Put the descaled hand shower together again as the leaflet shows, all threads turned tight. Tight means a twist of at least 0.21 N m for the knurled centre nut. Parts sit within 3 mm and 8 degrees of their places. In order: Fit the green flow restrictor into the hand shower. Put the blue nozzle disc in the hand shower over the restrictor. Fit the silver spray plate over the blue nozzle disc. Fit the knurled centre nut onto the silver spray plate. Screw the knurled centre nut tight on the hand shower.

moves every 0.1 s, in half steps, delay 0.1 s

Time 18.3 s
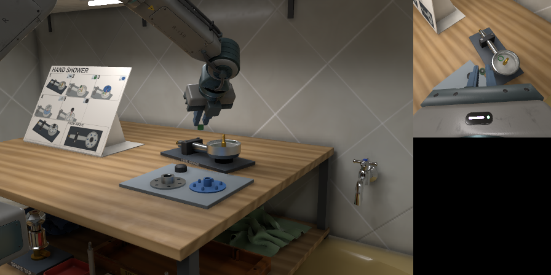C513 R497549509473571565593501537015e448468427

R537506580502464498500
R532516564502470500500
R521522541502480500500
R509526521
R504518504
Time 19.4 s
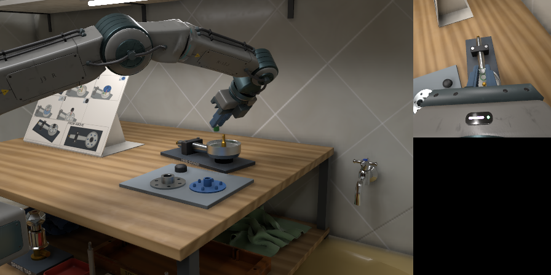C513 R506555528454571554577500564015e460500449

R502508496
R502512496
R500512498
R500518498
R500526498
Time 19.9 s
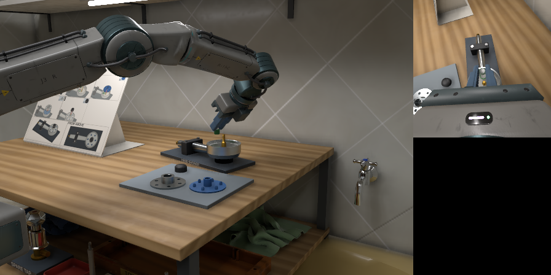C513 R506558528455571554577500564015e461501449

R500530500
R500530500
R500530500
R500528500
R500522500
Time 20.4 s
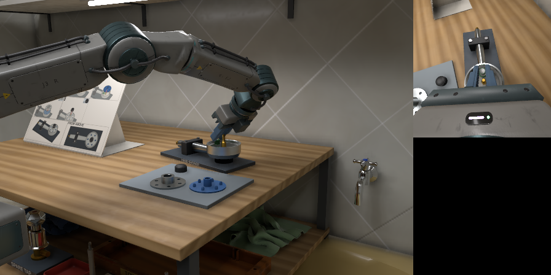C513 R506566528454571554577500564015e462504449

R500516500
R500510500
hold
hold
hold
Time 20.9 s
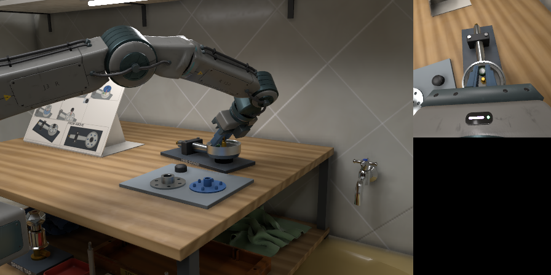C513 R506569528454571554577500564015e462506449

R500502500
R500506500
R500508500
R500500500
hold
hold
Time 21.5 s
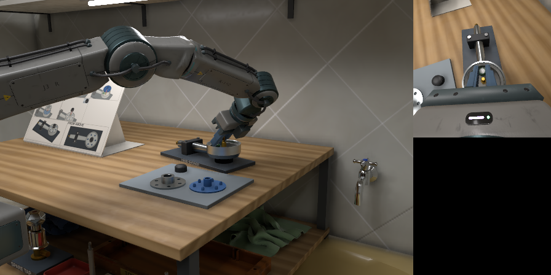C513 R506569528454570554577500564015e462506449

hold
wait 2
R500500500500500500510
R500500500500500500506
hold
hold
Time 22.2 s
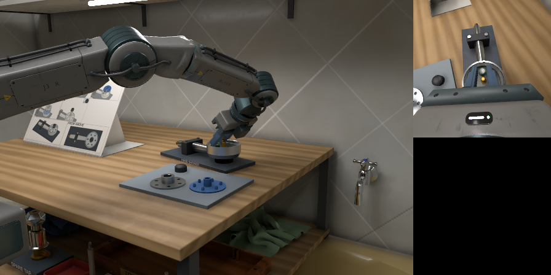C513 R506569528454571554577500564021e462506449

R500492500
R498470500
R498446498
R498434496500506500500
R501438490500518500503
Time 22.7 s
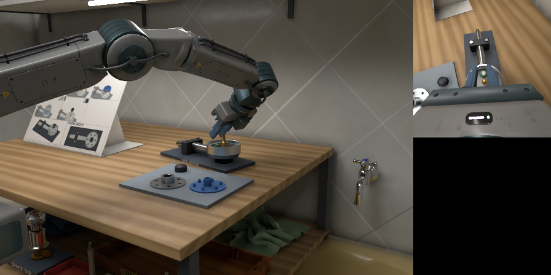C513 R506561527455571554577500564021e461503449

R497456478500538500500
R494474464498554500504
R493486451498564500500
R493492445498568500503
R492496437496570500500
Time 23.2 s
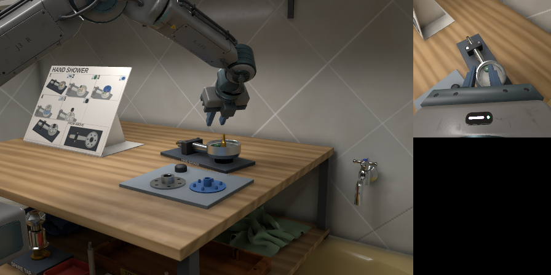C513 R505552518486571569598500520031e449471432

R492500433496572500500
R490502429496572500500
R489504423496570502500
R489506421498566502500
R489508423498562502500
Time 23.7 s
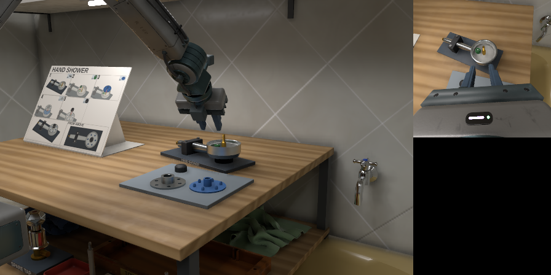C513 R502552501526572564593500463031e435456423

R486510427496554502500
R484510431496548502500e512514397
R485512421498550502500e514522399
R485514419500554500500
R483522425500548500500
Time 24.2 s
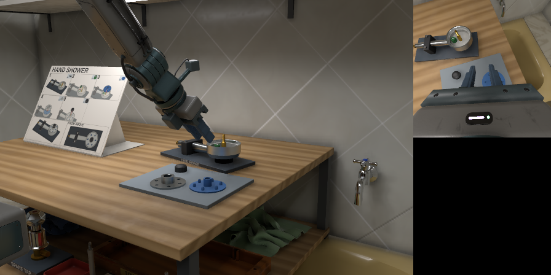C513 R498555482552574544565500424031e433455401

R486530437500536500500
R494534464498520500500
R499530488
R500518500
hold
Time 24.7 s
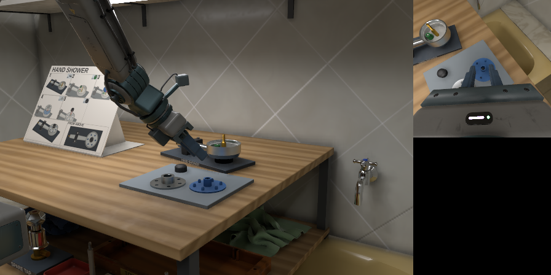C513 R496562471560574531546499411031e436459393

hold
hold
hold
R502502502
R513512509
R523522515502500502500
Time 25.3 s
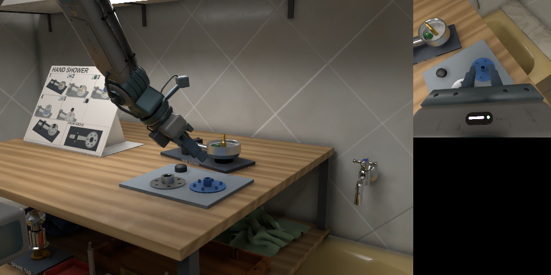C513 R496563471560574531547499411031e437460393

R523526515
R517524511
R510524507
R506526504e527530492
R502530500
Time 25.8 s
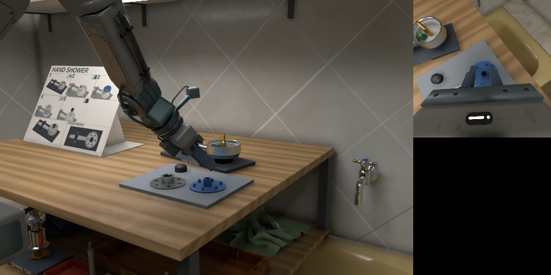C513 R501569474559574532547500412031e444466394

R500534500
R498530500
R498520500
R500510500
R500504500
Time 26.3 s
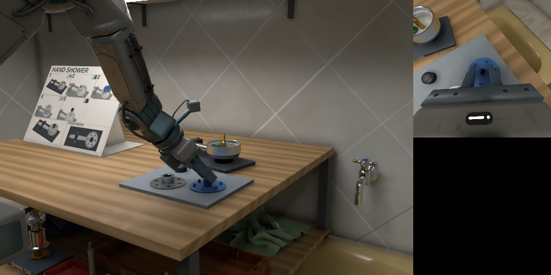C513 R501576474560574532547501412031e450474393

hold
hold
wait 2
R500500500500500500478
hold
hold
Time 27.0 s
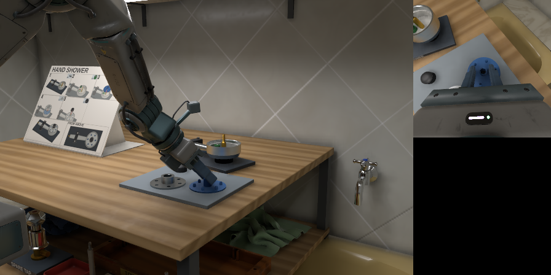C513 R501577474560574532547501412029e451474393

hold
R500486500
R500462500
R500434508
R501416520
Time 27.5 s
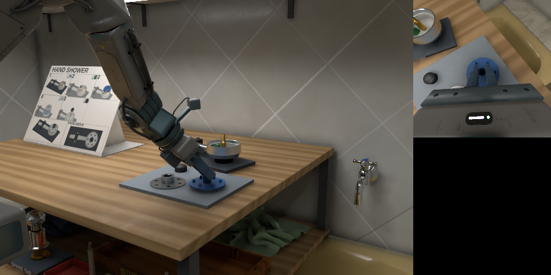C513 R501572474559574532547501411016e445468394

R505410546500498500500
R507414577500496500500e458448564
R512428601500494500500e484476567
R515444615500494500500e510502567
R515464619500494500500e528522566
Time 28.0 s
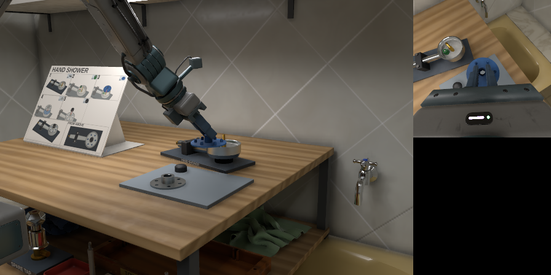C513 R503552489559574533549500413016e437457406

R513480617500494500500e538536564
R512498603e540540561
R509514581500496500500
R507524553
R503528522
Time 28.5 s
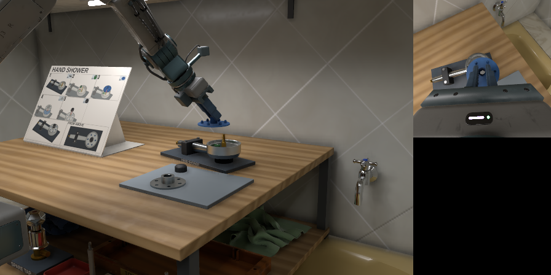C513 R507548517557574535552500415016e446465423

R502522504
hold
R500504500
hold
hold
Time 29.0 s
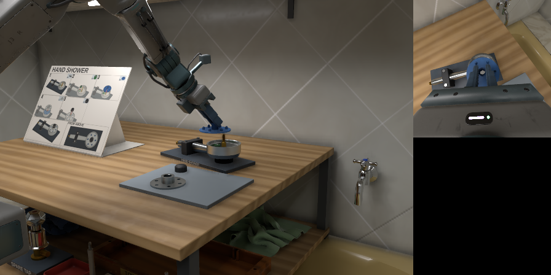C513 R507553520557574536553500415016e448468426

hold
R511502509500488500500
R521504519500478500500
R525506520500476500500
R519506515502480500500
R513504511502486498500
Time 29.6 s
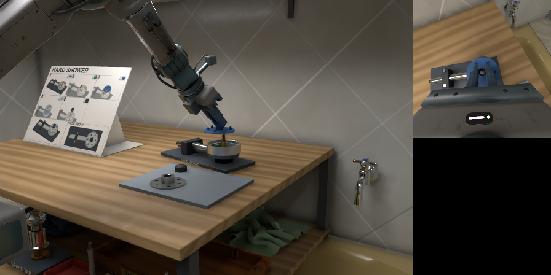C513 R511554523552574543564500423016e452473424

R508506506500490500500
R504506504
R502506502500498500500
R500514500
R500522500
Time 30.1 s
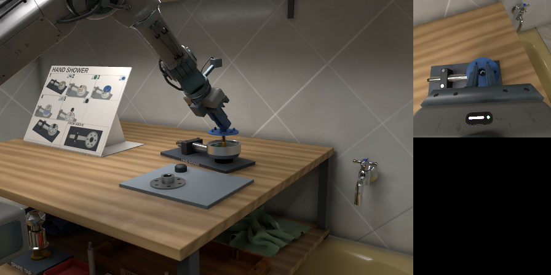C513 R513555524549574546569500427016e454475423

R500526500
R500526502
R500526500
R500526500
R500520500
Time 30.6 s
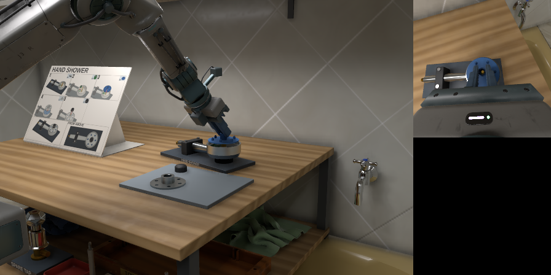C513 R513562524549574546569500427016e455478425

R500514500
hold
hold
hold
R500502500500500500513
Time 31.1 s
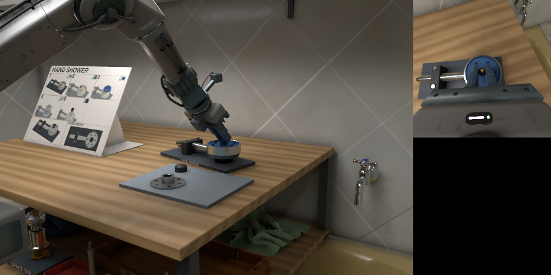C513 R513565524549574546569500427016e456479426

hold
R500500500
hold
R500494500
R500476500
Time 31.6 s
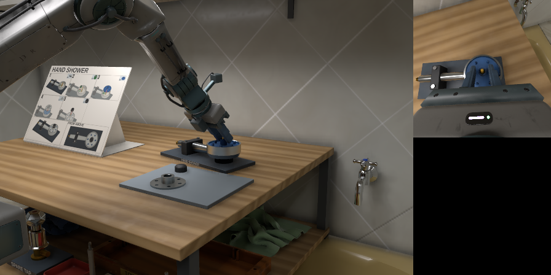C513 R513565524549574546569500427029e456479426

R498456498500500500506
R487446485500504500500e479466481
R472448468498512502517e468454474
R452462441498520504500e452438473
R431480422496528504500e440428472
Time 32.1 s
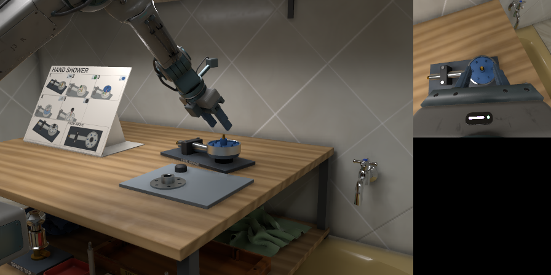C513 R509554520551574543565500424050e452472422

R422494407496532504500
R422502405496534506500
R420510405496532508500
R420514407496532506503e439454484
R425520413498530506500e447464487
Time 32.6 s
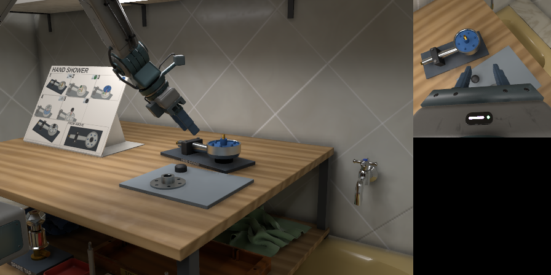C513 R488553496557578526541500409051e434454416

R433524422498528506500e456472491
R446530439498522506500
R463534456498516504500
R481534477
R492528494
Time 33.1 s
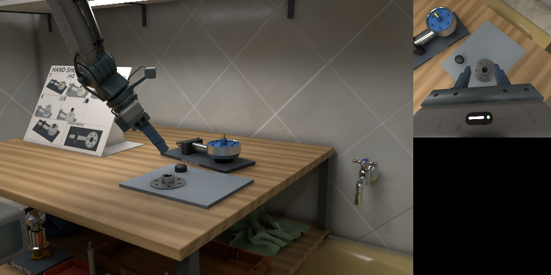C513 R474561480558580513522500402053e426449415

R498518500
R500506500500502500500
hold
R500500500
hold
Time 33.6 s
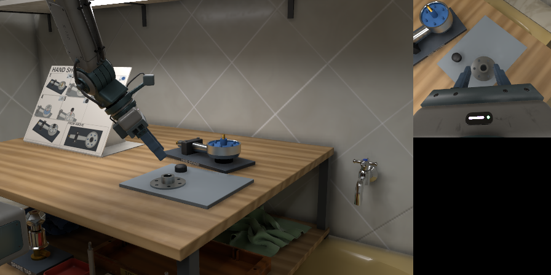C513 R474563480558580513521500402053e428450415

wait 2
R510510503
R522520505
R524526505
R516524503
R506522500498500500500
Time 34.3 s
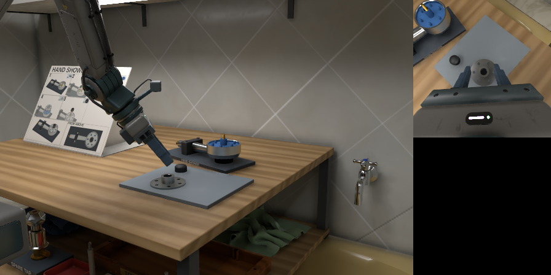C513 R478567481558580513521500402053e433454416

R504524500e528522500
R502530500
R502534500
R500530500
R498520500
